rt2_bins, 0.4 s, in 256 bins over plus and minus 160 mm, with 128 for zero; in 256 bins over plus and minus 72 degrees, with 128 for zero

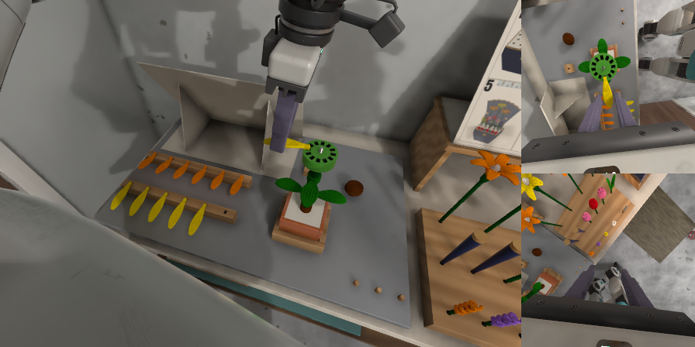R 335 -300 1103, 0 0 -100, -77 -64 0, 63. L 431 155 1049, -2 10 -99, -99 -17 0, 30. Base. Head 28 50. Camera 138 36 1331, 56 30 -77, 47 -88 0

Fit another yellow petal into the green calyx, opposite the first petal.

0 128 128 128 128 128 128 129 128 129 133 128 128 128 183 128 128 128 128 128
